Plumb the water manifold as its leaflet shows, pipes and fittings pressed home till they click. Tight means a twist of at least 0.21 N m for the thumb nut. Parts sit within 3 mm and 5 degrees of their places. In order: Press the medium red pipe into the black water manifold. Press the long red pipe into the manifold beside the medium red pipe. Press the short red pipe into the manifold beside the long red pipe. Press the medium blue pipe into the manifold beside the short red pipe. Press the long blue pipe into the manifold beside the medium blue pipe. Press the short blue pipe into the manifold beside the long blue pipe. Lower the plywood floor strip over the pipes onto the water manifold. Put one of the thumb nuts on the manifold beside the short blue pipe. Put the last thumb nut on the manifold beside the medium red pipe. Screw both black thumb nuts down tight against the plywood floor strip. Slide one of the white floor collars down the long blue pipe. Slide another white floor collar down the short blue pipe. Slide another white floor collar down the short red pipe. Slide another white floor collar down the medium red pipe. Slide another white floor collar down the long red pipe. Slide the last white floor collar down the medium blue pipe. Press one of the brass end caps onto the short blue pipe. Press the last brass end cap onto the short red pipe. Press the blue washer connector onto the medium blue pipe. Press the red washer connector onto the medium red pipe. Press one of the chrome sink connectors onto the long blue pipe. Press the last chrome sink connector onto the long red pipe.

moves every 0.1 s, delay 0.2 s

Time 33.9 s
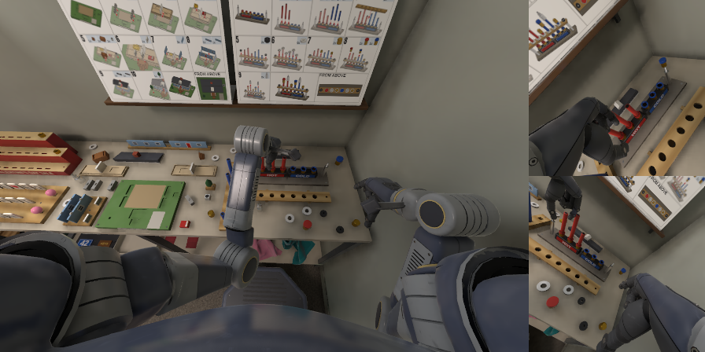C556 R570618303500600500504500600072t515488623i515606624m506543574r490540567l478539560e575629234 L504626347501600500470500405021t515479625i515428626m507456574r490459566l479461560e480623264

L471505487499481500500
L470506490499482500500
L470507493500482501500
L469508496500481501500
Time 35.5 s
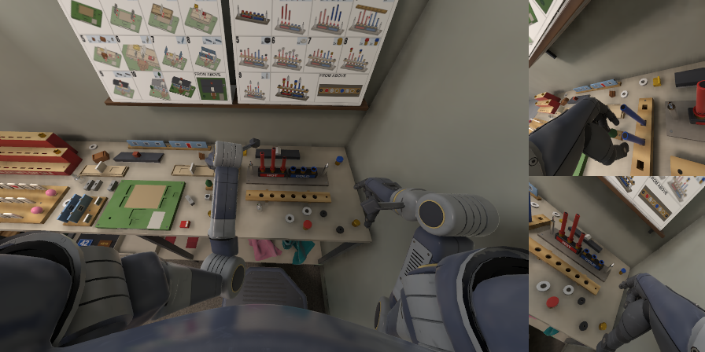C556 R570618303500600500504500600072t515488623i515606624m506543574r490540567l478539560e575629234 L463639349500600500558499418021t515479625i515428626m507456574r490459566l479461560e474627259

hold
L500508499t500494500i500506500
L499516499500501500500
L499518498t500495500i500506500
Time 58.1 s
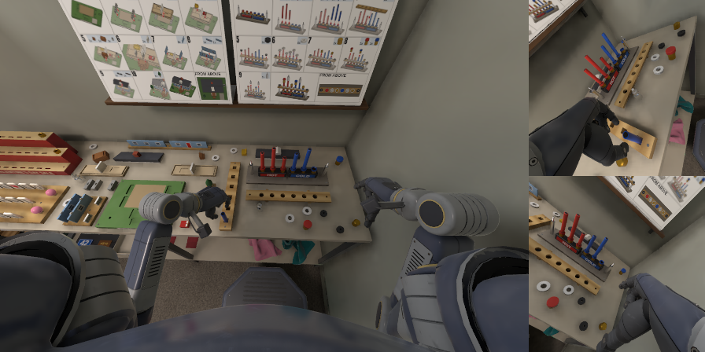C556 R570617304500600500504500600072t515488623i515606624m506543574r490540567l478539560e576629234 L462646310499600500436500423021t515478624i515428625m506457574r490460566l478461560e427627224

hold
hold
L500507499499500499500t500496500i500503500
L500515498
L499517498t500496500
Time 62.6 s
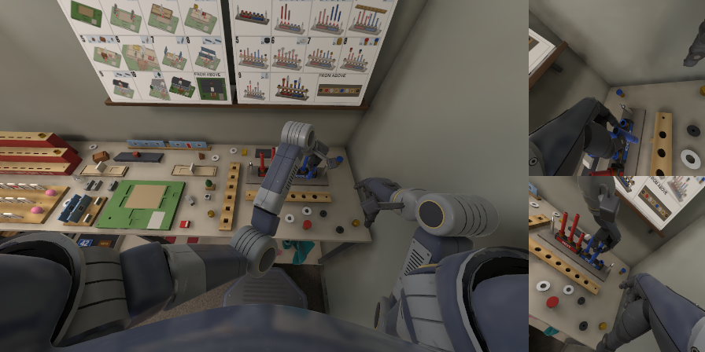C556 R570618303500600500504500600072t515488623i515606624m506543574r490540567l478539560e574629234 L549631352500600499422499437003t515465624i516440625m507455562r490457556l478458551e495608275

L510509529501501499500
L503511517
L499511506
hold
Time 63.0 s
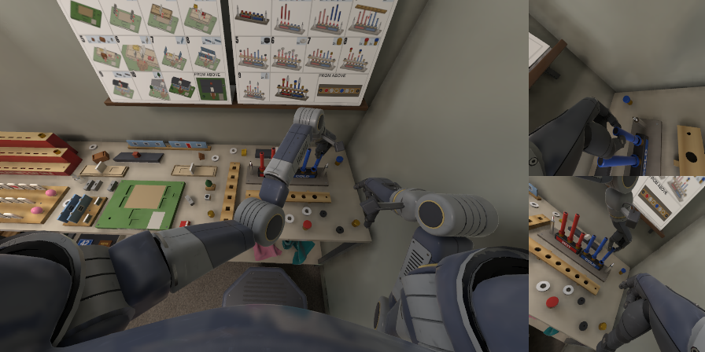C556 R570618303500600500504500600072t515488623i515606624m506543574r490540567l478539560e574629233 L555634364499600499421499439003t515465624i516440625m507455562r490457556l478458551e496598285

L498502499
hold
hold
hold
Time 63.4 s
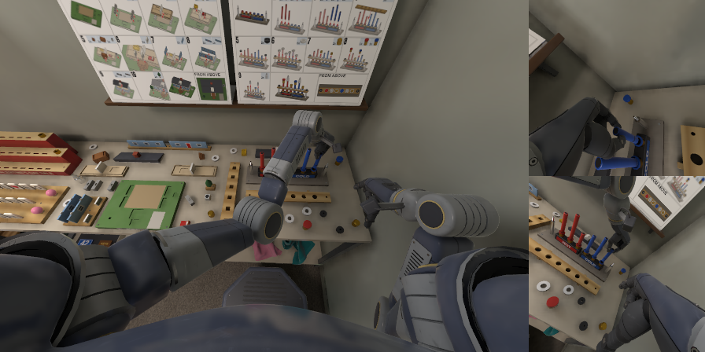C556 R570618303500600500504500600072t515488623i515606624m506543574r490540567l478539560e574629234 L555636365500600500421500439003t515465624i516440625m507455562r490457556l478458551e496599285

hold
L498499499
hold
L498499499
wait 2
L498501498500500498500
L497504498500500497500
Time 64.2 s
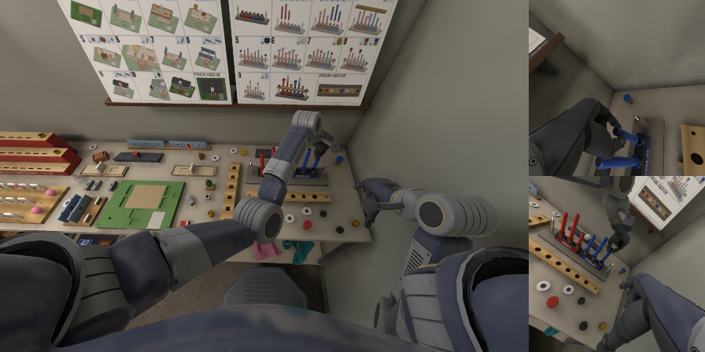C556 R570618303500600500504500600072t515488623i515606624m506543574r490540567l478539560e575629233 L555636365500600500421500439003t515465624i516440625m507455562r490457556l478458551e496599285

L497507498
L498508499
L499508499
L499507499
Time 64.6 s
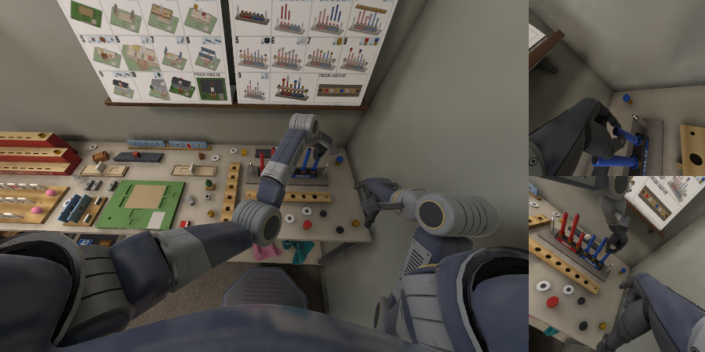C556 R570618303500600500504500600072t515488623i515606624m506543574r490540567l478539560e575629233 L554638365503600500421502439003t515465624i516440625m507455562r490457556l478458551e495601284

L499505499
hold
hold
hold
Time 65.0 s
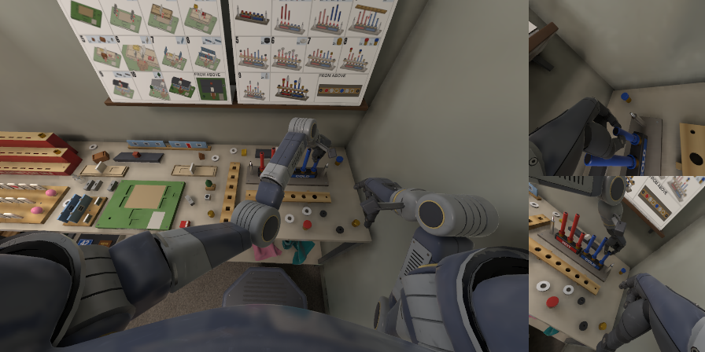C556 R570618303500600500504500600072t515488623i515606624m506543574r490540567l478539560e575629233 L554641365503600500421502439003t515465624i516440625m507455562r490457556l478458551e494602284

L499503499t503476490i504524490m500501501
L499508499t504470487i506529486
L499509499t504470486i504530485
L499509499t505470486
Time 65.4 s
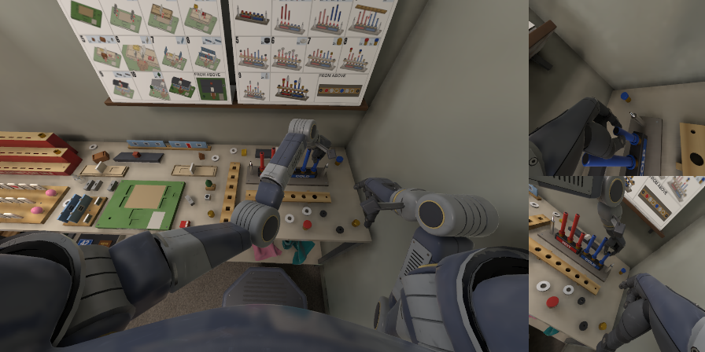C556 R570618303500600500504500600072t515488623i515606624m506543574r490540567l478539560e575629233 L554643365503600500421502439002t515465624i519440625m507455563r490457556l478458551e494602284

L499509498m500499499
L498511497500500500500
L498512498
L498511498
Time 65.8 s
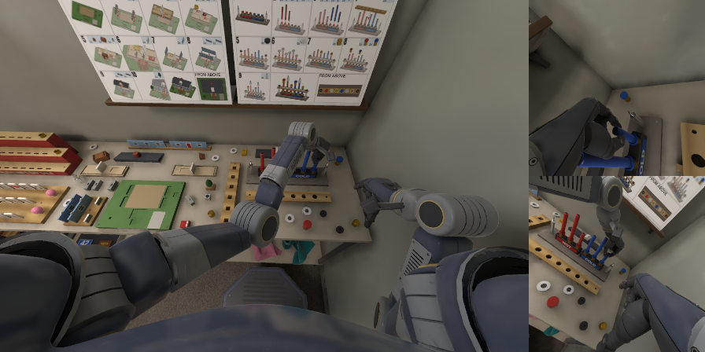C556 R570618304500600500504500600072t515488623i515606624m506543574r490540567l478539560e575629234 L555644366504600501421504439002t514464624i517440625m507455563r490457556l478458551e494603284

L498505498
L498500498
L499497498
L499495498
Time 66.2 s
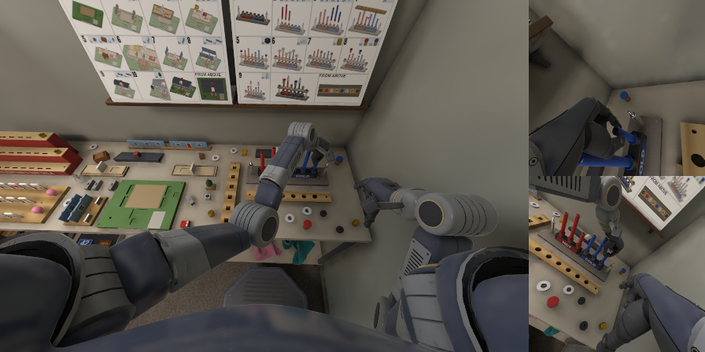C556 R570618304500600500504500600072t515488623i515606624m506543574r490540567l478539560e575629234 L555644365503600500421503439002t514464624i517440625m507455562r490457556l478458551e494603284

L498495498
hold
hold
L499498498t502484495i502516494
L499500498t500501500i500501500
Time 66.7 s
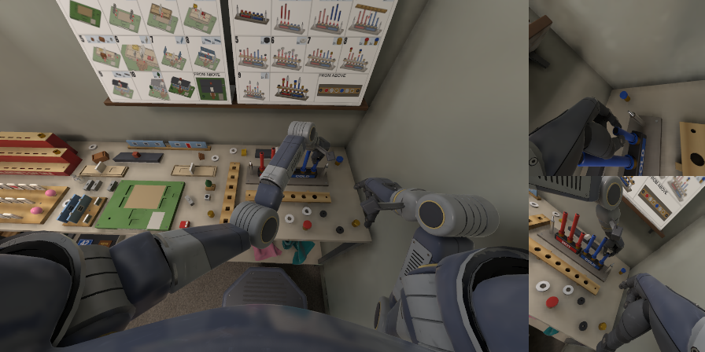C556 R570618303500600500504500600072t515488623i515606624m506543574r490540567l478539560e574629233 L554644364503600500421502439002t514464624i517440625m507455562r490457556l478458551e493603283

Lt500501500i500499500
Lt500502500i500498500
Lt500503500i500497500
Lt501506500i500496499m500501503r500501502l500501501
Li499497499m500502507r501504503l501502505
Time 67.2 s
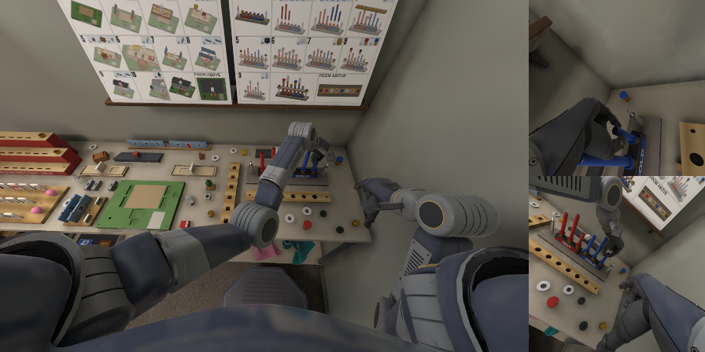C556 R570618303500600500504500600072t515488623i515606624m506543574r490540567l478539560e575629233 L555644365503600500421503439007t514467624i516436626m507455562r490457556l478458551e493603283

R499501499t500504501i500496501 L499497500t501505500i499497500m500502507r500501505l500501503
R498507504t500512502i500489502 L499488499t500511500i499490500m499501507r500501503l501501505
R497514510t500512501i500487501e470508502 L498477498t500518500i499483500m499500505r500499505l501501504
R495523515t500512500i500489500e443511507 L497469494500497500500t501520500i500482500m500500502e508496495
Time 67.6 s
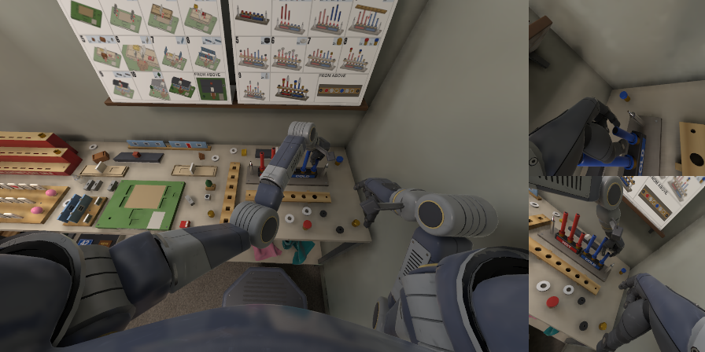C556 R570619304500600500504500600064t515493624i515600625m506543574r490540567l478539560e572630233 L554642365503600500421503439016t515475624i515430625m507457570r490459560l478460555e494602284

R494529519t500507501i500493501r500501499l501500499e422508514 L495466489500494500500i500488500m500499502l500500502
R494533522t500502500i500497500l501500500e427500513 L487474480500491500500t500506500r500500502l500500501
R493536524t500506500i500494500e453496503 L477486470499488501500m500500501
R493538525t500497499i500503499e476496496 L468500466499486501500r500501501
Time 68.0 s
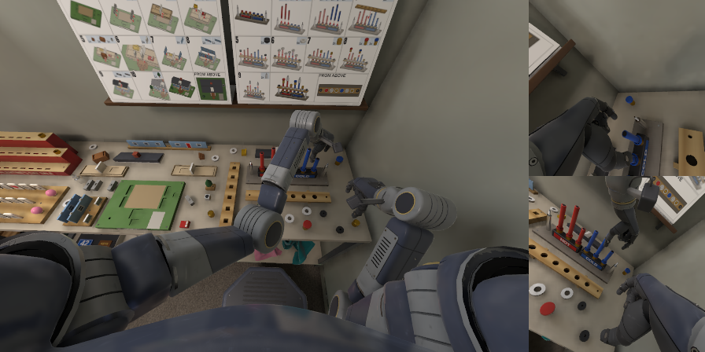C556 R568632313499600500504500600047t515504625i515588626m506543574r490540566l479539559e543632238 L552629360504600501427503432045t515494624i515412625m506456574r490459564l478461559e496604278

R494538526t500501500i500498500e489498496 L461511469499485501500r500501501
R494538527t500499500i500502500e499500498 L456519474499485501500
R493537527 L454523479499485501500
R494533525 L453525483499484501500
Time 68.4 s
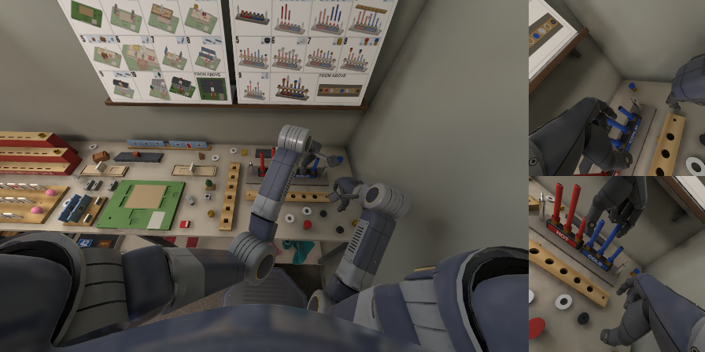C556 R566649325500600499503501600045t515505625i515587626m506543574r490541566l479539560e538632237 L536633347503600501444502417045t515495624i515412625m506457574r490460566l479461559e489617264

R495528522 L453526486499484501500
R497520516 L453527489499485501500
R498511510 L453528491499485501500
R499504505 L453528493499484501500
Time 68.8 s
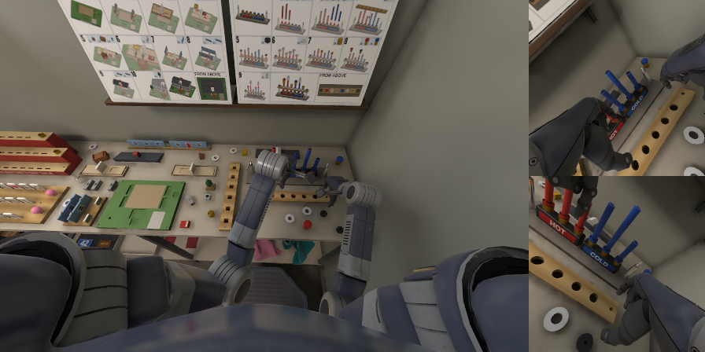C556 R564662334500600499503501600045t515505625i515588626m506543574r490541566l479539560e548633236 L515644341502600501465501406045t515495624i515412625m506457574r490460566l479461559e474627254

L454528495500484501500
L457527497500486501500
L460526498500487501500
L470520499500491501500
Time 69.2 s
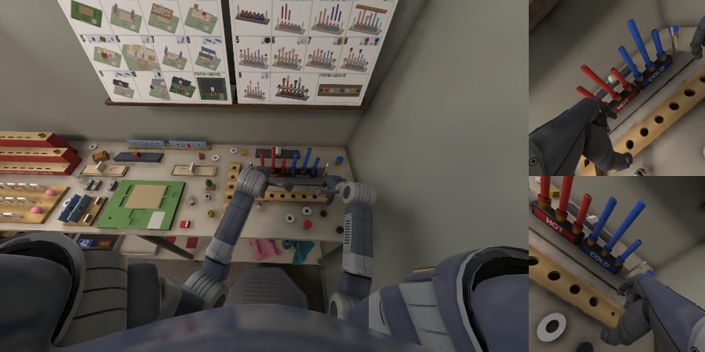C556 R563663336500600500503500600045t515505625i515588626m506543574r490541566l479539560e551633237 L495656339501600500488500401045t515495624i515412625m506457574r490460566l479461559e459632247

R500500499 L483513499
L492506499499499500500
hold
hold
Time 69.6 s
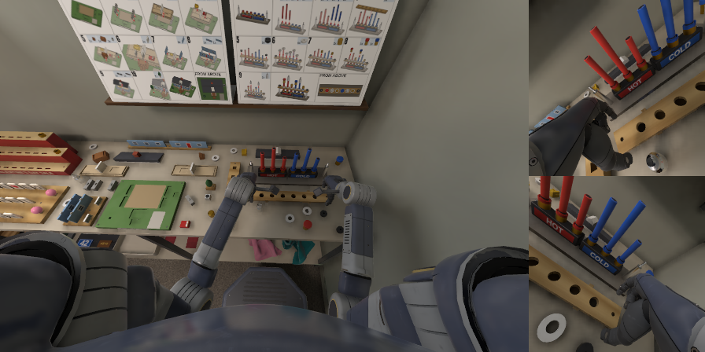C556 R564663336500600500503500600045t515505625i515588626m506543574r490541566l479539560e551633237 L486663339500600500496500400045t515495624i515412625m506457574r490460566l479461559e453633244

hold
hold
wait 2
R499499498 L501500500
hold
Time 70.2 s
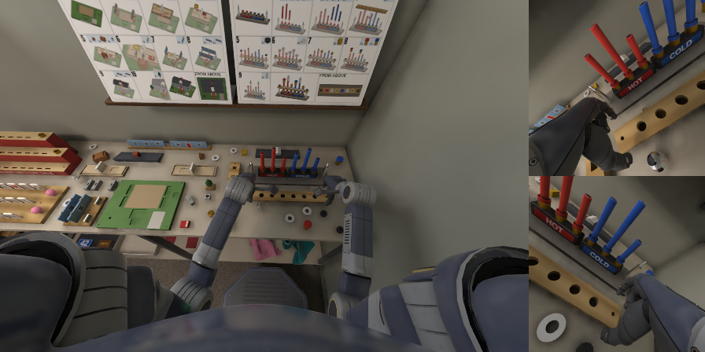C556 R564663336500600500503500600045t515505625i515588626m506543574r490541566l479539560e551633237 L486663339500600499496499400045t515495624i515412625m506457574r490460566l479461559e453633244

R500499498
hold
hold
R500505500t500503500i500496500 L500505498501500500500t500494500i500505500
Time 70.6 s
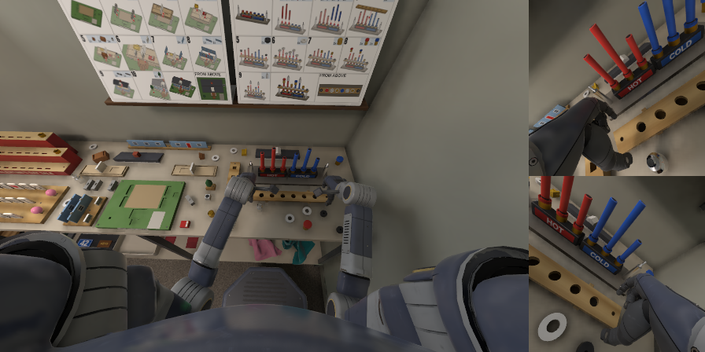C556 R564663335500600500504500600045t515505625i515588626m506543574r490541566l479539560e549633237 L487663339500600499496499400045t515495624i515412625m506457574r490460566l479461559e454633244

R501510500 L500510497
R500512499i500496500 L500512498t500495500i500505500
R500511499500501500500t500503500i500496500 L500512499t500495500i500505500
R500508499i500496500 L499509499i500505500
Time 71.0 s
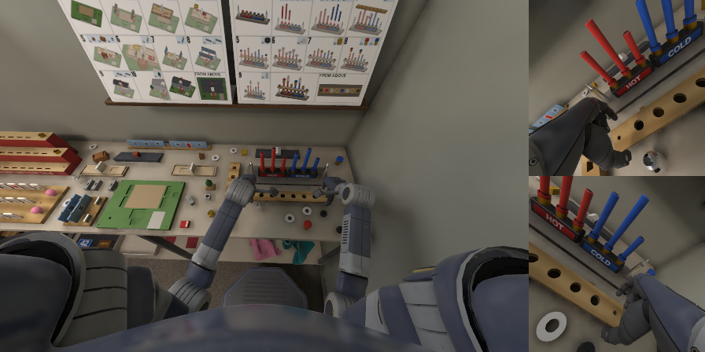C556 R564667336500600500503500600041t515508625i515584626m506543574r490541566l479539560e547633237 L487667339500600500496500400037t515489624i515417625m506457574r490460566l479461559e452633244

R500505499t500503500i500495500e492499501 L499505499t500497500i500505500
Ri500495500e494499501 Lt500497500i500505500
R500500499t500503500i500495500 L500500499t500496500i500505500
R499500499t500503500i500495500 Li500505500
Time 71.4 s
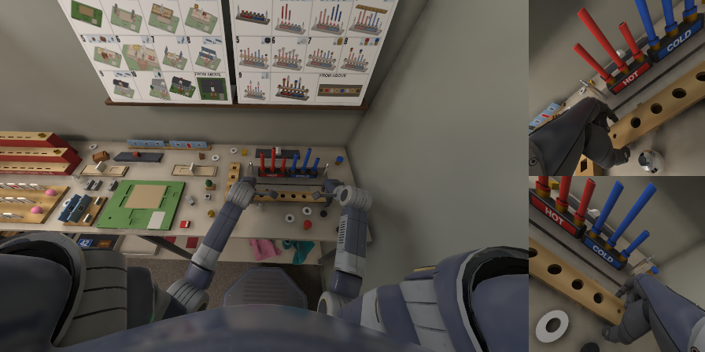C556 R564670336500600500504500600035t515511625i515578626m506543574r490541566l479539560e544632237 L487670339500600500496500400030t515485624i515423625m506457574r490460566l479461559e451633243

Rt500504500i500495500 Lt501495499i501506499
Rt500504500i500494500 Lt502482497i502518496m500500497r500500498l500500498
Rt500500499i500498500 Lt503470493i504529492r500500497
Rt500512498i501487497m500500499r500500499l500500499 Lt503468491i504531490m500500497r500500497l501500497
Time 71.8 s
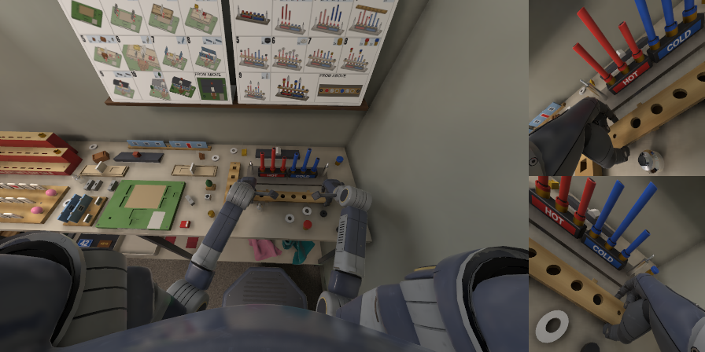C556 R564670336500600500504500600030t515514625i515574626m506543574r490541566l479539560e543632237 L487670339500600500496500400028t515484624i515425625m506457574r490460566l479461559e451633243

Rt502525495i503476493m500500497r500500497l500500497 Lt503466491i504532490m500500497r500500497
R500497499t503534492i504469489m500500497 L500497499m500500497r500500497l501499498
R500488499m500500497r500500497l501500497 L500488499i503532489m500500497r500500497l500499498
R500478499t503535491i505468489m500500497r500500497 L501478499m500500497r500500497l500500498
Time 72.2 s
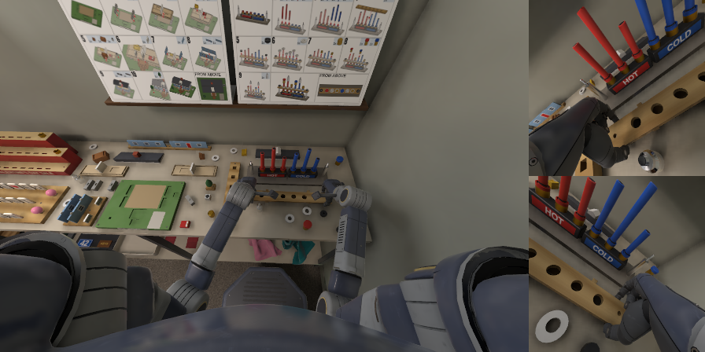C556 R564669336500600500504500600028t515515624i515572625m506543571r490541563l479539557e544632237 L487669339500600500496500400026t515482624i517426625m506457569r490460561l479460555e451633243

R500467501m500500497l500500498e551501502 L501467501m500500497l500500498
R499458504t502534491m500500497r500500497l500500498 L501458504m500500497r500499497l500499498e526498510
R499455507 L501455507e534495514
R499456510i496467487m500500497r500501497l500501498 L502455510t504467490m500499498l500499498
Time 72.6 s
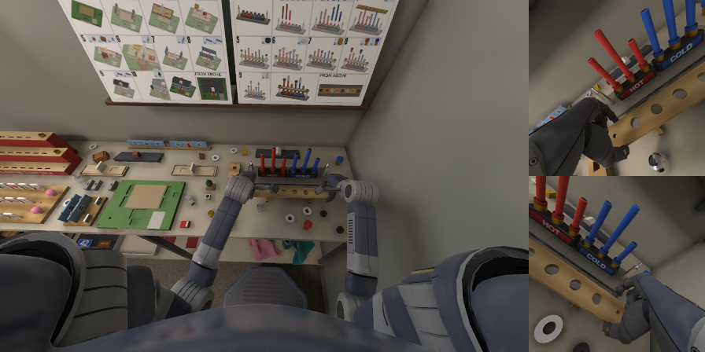C556 R564655337501600500505500600027t517515624i525572626m506543567r491540560l479539554e564632239 L487656340500600500497500400026t514482624i516426625m506457565r490460558l479460553e457632246

R499457514 L501456514r499499499
R499458517t502534491i491467487m500501497r499501498l500501498 L500458517
R498460520t505536490i486468487 L501459521
R500462524 L501461524m500499499r500498499
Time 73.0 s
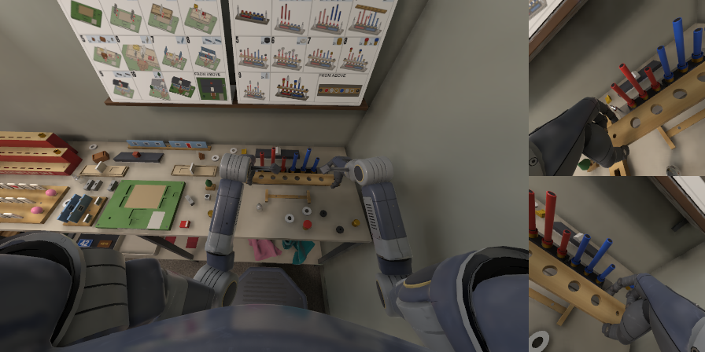C556 R564639342500600500506500600028t517514625i534569625m506543565r491541557l479540552e581627249 L487639345500600500496500400026t514482624i516426625m506456563r490459556l478459551e469629252

R502466528t510536490i497468488m500501499r500501499l500501499 L500465528
R501470532t510535490i503470489e516472538 L500471531501500501500
R502499500500501501500 L500510488500500500500
Rt504535490r500501500
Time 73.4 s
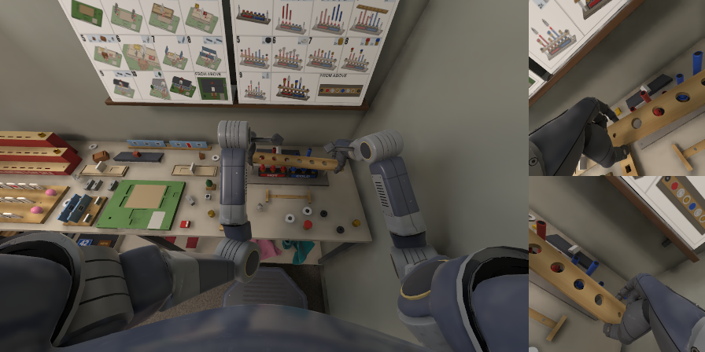C556 R564628349500600500504500600028t519515625i515571625m506545563r490542556l478542551e591619263 L488622358500600500496500400026t513482624i517426625m506455562r490457556l478459551e485617271

Lt506468490
Ri501468488
hold
Ri496467487e494504501
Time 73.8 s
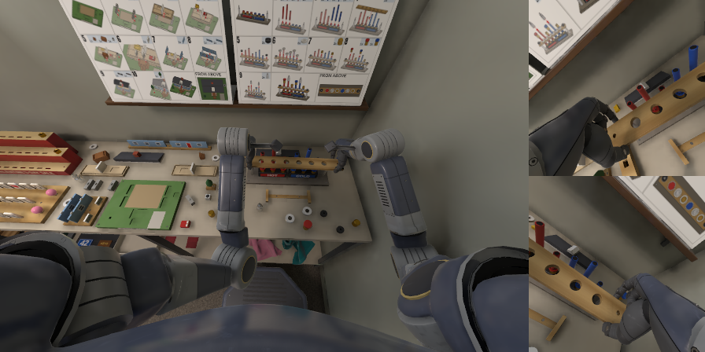C556 R565628349500600500505500600028t519515624i524571626m506545562r490543556l478542551e591619263 L487627352500600500496500400027t514482624i515426625m506455562r490457556l478459551e481622265

Rt504536491i487467486e484509501
Rt507537490i493467486e478512501 L501499498
Rt510536490i502470489e476511502
Re477510503
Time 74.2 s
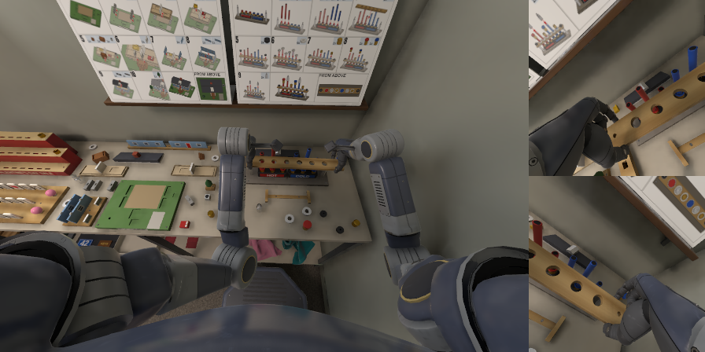C556 R564628349499600499505501600029t516514624i517570625m506545562r490543556l478542551e585622263 L487627352500600500496500400027t515482624i516426625m506455562r490457556l478459551e480622264

Re478508503
Re479507503
Re480506503
hold
